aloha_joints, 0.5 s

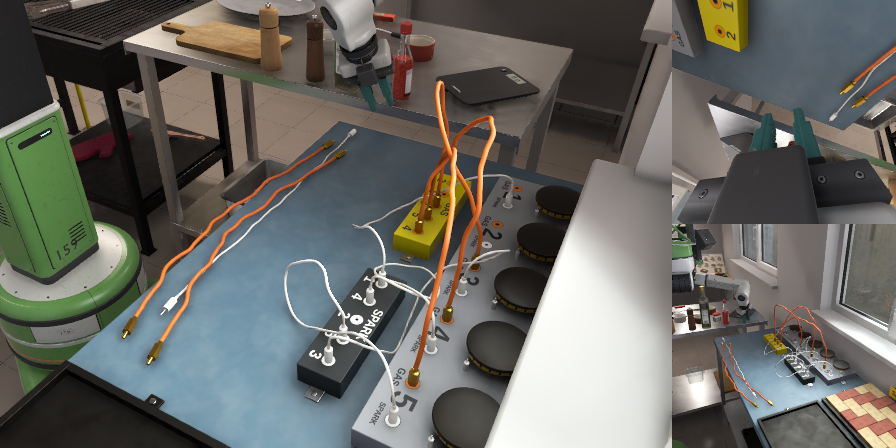R joints -86 80 103 110 -51 -83 34, 709 288 183, 18 39 -90, -86 -38 -33, 25. Torso joints 591. Base. Camera 1152 -726 721, -37 70 -61, 88 48 1
[-1.504, 1.399, 1.794, 1.922, -0.884, -1.450, 0.593, 0.26, 0.591, 0.000, 0.000, 0.000]

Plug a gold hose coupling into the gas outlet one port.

[-1.426, 1.444, 2.017, 2.211, -0.690, -1.696, 0.500, 0.26, 0.591, 0.000, 0.000, 0.000]
